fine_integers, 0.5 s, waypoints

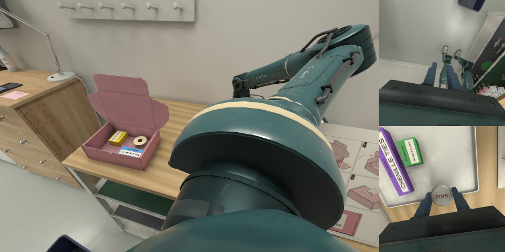R 77 -681 922, -14 -2 -99, -11 99 0, 48. L 438 273 982, -24 -2 -97, 8 -100 1, 26. Base. Head -66 39. Camera 64 -79 1363, 32 -71 -63, -91 -41 0
7654,-68131,92218,1687,-29950,156,4833,43803,27302,98242,31017,1158,-3760,2552,0,0,0,-11498,6799

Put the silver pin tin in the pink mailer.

19426,-55191,102888,9599,-29721,-1564,4250,43802,27324,98232,31011,1157,-3760,2552,11,8,1,-11493,6800
